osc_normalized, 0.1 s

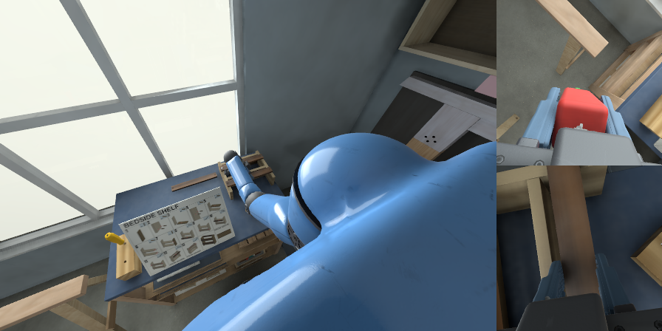R 539 -496 959, -17 -44 -88, -94 35 0, 39. L 579 548 1165, 35 9 -93, 24 -97 0, 46. Base. Head -43 48. Camera 88 -54 1759, 48 -46 -75, -69 -73 0

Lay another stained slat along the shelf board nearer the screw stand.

[0.002, 0.001, 0.012, 0.000, 0.000, 0.000, 0.37, 0.000, 0.000, 0.000, 0.000, 0.000, 0.000, 0.23, 0.000, 0.000, 0.000, 0.000, 0.000]
